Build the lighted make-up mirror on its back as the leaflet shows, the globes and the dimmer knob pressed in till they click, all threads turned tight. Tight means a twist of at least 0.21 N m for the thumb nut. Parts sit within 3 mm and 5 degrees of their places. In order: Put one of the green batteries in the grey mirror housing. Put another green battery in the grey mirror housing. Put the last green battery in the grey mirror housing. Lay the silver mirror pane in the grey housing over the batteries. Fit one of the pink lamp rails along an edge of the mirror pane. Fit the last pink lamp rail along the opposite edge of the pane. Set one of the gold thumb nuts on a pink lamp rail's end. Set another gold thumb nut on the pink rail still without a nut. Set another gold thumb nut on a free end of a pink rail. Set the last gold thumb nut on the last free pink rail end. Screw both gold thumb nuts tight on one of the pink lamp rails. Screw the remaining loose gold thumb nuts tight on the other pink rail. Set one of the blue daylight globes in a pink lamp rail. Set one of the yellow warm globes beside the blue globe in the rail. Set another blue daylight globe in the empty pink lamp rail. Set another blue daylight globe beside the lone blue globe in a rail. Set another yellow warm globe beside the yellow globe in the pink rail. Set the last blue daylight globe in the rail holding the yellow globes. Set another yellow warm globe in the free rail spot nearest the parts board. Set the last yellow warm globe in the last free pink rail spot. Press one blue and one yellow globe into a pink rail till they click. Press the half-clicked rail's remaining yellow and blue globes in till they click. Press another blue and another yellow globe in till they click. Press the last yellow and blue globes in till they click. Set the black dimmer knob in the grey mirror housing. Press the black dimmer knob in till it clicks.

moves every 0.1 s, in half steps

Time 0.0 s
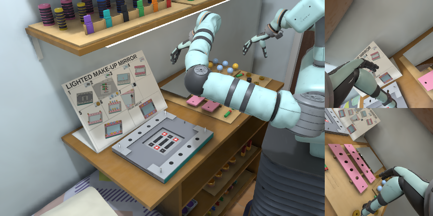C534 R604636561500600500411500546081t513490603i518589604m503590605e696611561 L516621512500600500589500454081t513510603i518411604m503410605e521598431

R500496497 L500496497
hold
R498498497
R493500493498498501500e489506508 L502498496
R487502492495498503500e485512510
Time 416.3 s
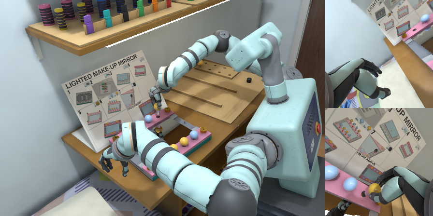C534 R484664500500600500455500589024t512522604i518557605m503558605e555603522 L455654398501600500588499452042t512488604i518434605m503433605e524607330

R503512500
R503504500
hold
hold
hold
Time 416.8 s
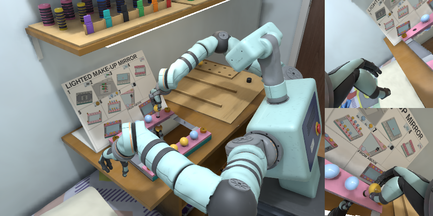C534 R484665500500600500455500589024t512522604i518557605m503558605e554604523 L455654398501600500588500452042t512488604i518434605m503433605e524607330

hold
hold
R504496504
hold
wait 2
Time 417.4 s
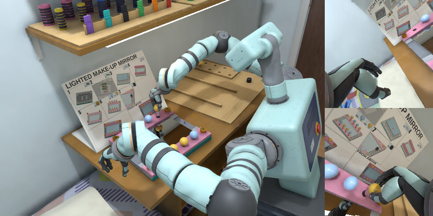C534 R484665501500600500455500589024t512522604i518557605m503558605e555604523 L455654398501600500588500452042t512488604i518434605m503433605e524607330

R501510499
R500524500
R501526501
R504522501
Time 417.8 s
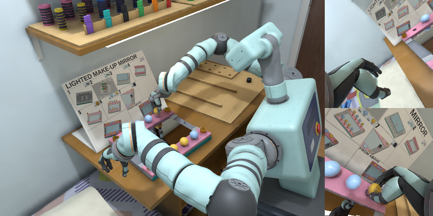C534 R484670501500600500455500589024t512522604i518557605m503558605e553606523 L455654398501600500588499452042t512488604i518434605m503433605e524607330

R504514501
hold
hold
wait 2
Rt501506499i500496499m500498500
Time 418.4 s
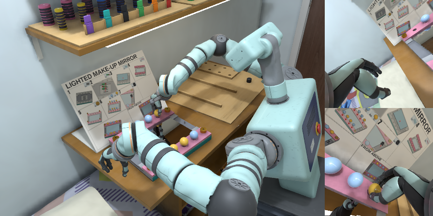C534 R484672501500600500455500589023t512522604i518557605m503558605e553607524 L455654397501600500588500452042t512488604i518434605m503433605e524607330

Rt500501500i500500501m500499500
Rt500499500i500501500m500501500
Rt500498500i500502500m500502500
R503498500t500498500m500503500
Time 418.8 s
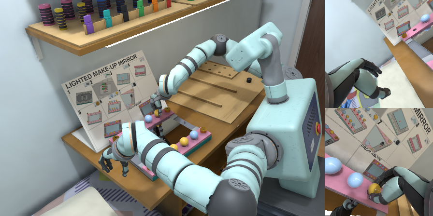C534 R484672501500600500455500589027t512519604i518559606m503560605e553607524 L455654398501600500588500452042t512488604i518434605m503433605e524607330

Rt500497500i500503500m500503500
Rt500492500i500508500m500508500
Rm500506500
Rt501494500
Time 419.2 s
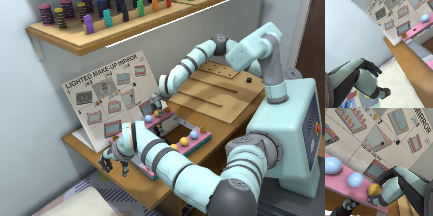C534 R484672501500600500455500589041t512513604i518566606m503567605e553607524 L455654398501600500588499452042t512488604i518434605m503433605e524607330

hold
Rm500501500
hold
R503484500
R503462500
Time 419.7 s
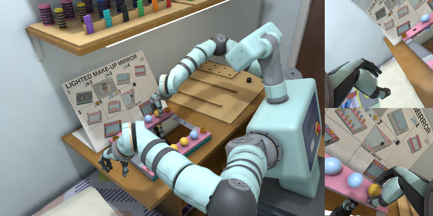C534 R484671501500600500455500589044t513511604i518567606m503568605e553607523 L455654398501600500588499452042t512488604i518434605m503433605e524607330

R514454520
R531460554
R545474585e554496571
R555488606e564506580
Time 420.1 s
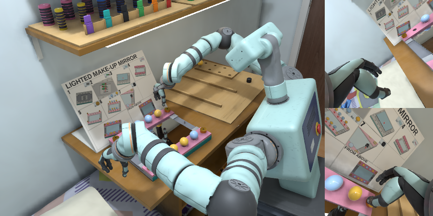C534 R490663511500600500455500589044t513511604i518567606m503568605e561603533 L455654397501600500588500452042t512488604i518434605m503433605e524607330

R560494616e571512579
R561496614e578518575
R560498613
R558496614
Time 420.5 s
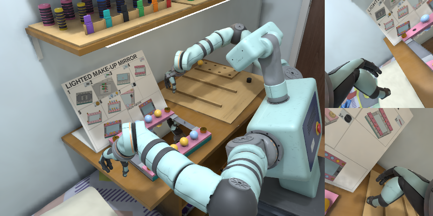C534 R502663537500600500455500589044t513511604i518567606m503568605e580606550 L455654398501600500588499452042t512488604i518434605m503433605e524607329

R561496614
R561498614
R561496614
R560496613
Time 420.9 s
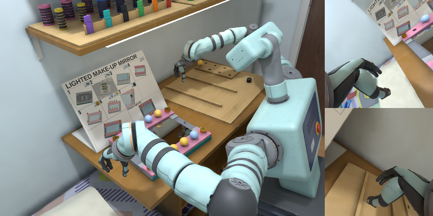C534 R515662563500600500455500589044t513511604i518567606m503568605e599611560 L455654398501600500588500452042t512488604i518434605m503433605e524607329

R558496614
R558496614
R560496613
R560496613e537508503
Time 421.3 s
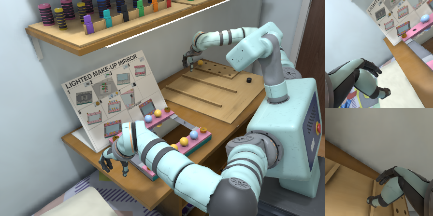C534 R528662589500600499455501589044t513511604i518567606m503568605e614615563 L455654398501600500588500452042t512488604i518434605m503433605e524607329

R560496613
R560496613
R558496612
R557498607
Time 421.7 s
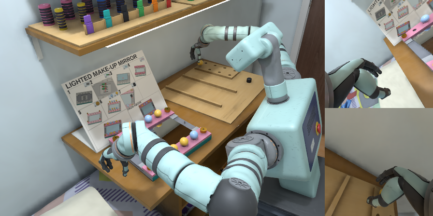C534 R540662615500600499455501589044t513511604i518567606m503568605e619617563 L455653398501600500588500452042t512488604i518434605m503433605e524607330

R545500588
R528506556
R514508528
R506504508
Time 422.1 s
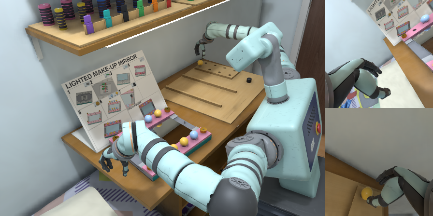C534 R547664630500600499455501589044t513511604i518567606m503568605e618620564 L455654398501600500588500452042t512488604i518434605m503433605e524607330

hold
R501496499
R501496499
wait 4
R501496496
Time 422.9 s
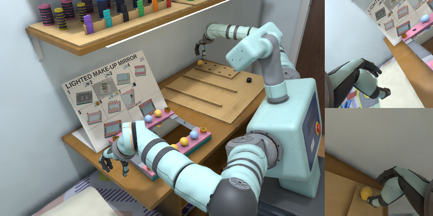C534 R547664630500600500455500589044t513511604i518567606m503568605e618620564 L455654398501600500588500452042t512488604i518434605m503433605e524607330

hold
R500496497
hold
hold
hold
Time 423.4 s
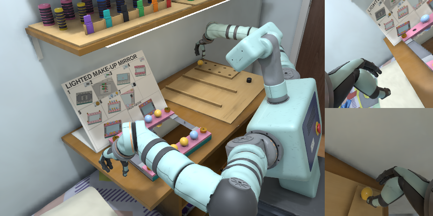C534 R547664630500600500455500589044t513511604i518567606m503568605e618620564 L455654398501600500588500452042t512488604i518434605m503433605e524607330

R503516497
R503534497
R504538499
R501532499
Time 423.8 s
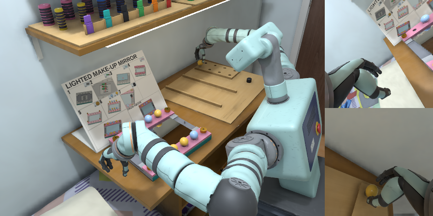C534 R548671629500600500455500589044t513511604i518567606m503568605e618622564 L455654398501600500588499452042t512488604i518434605m503433605e524607330

R501518499
hold
hold
hold
Rt500506500i499494500m500495500
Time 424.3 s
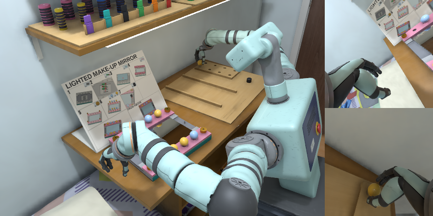C534 R547673629500600500455500589044t513511604i518567606m503568605e618623565 L455654398501600500588500452042t512488604i518434605m503433605e524607330

Rt500512500i499488500m500489500
Rt500512500i500488500m500488500
Rt500503500i500497499m500499500
Rt500506498i500496498m500499499
